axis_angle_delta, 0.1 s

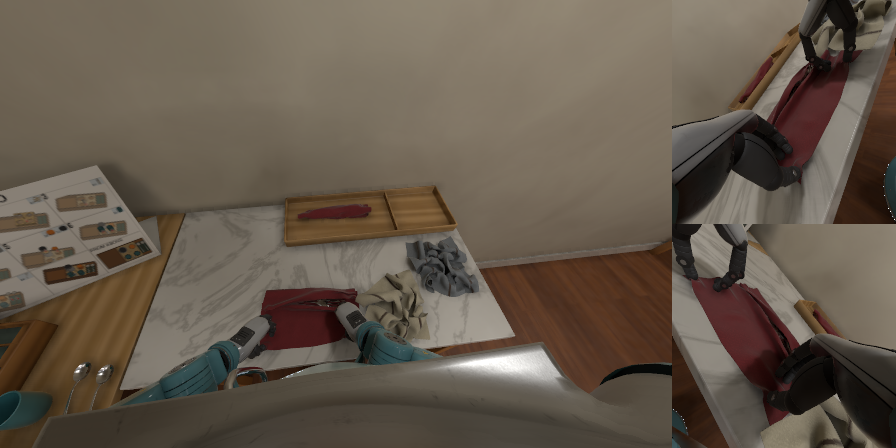R 246 -56 856, 4 2 -100, 94 33 5, 22, tips 15 28 124, 21 66 125, 4 66 125. L 241 155 856, 4 -3 -100, -87 48 -5, 21, tips 15 -29 124, 21 -65 125, 4 -66 125. Base. Camera 104 -10 1493, 60 -8 -79, -13 -99 0

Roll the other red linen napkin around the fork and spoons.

right position: 0.1 0.0 -0.3; rotation: -0.16 -0.98 -0.08 0.3; gripper: 0.4; thumb: 0.1 1.4 -0.4; index: 0.0 -0.8 -0.3; middle: 0.0 -0.4 -0.2
left position: 0.0 0.0 -0.2; rotation: 0.93 0.33 0.15 0.1; gripper: 0.7; thumb: 0.1 -1.1 -0.3; index: 0.0 0.8 -0.2; middle: 0.0 0.3 -0.1
base: 0.0 0.0 0.0
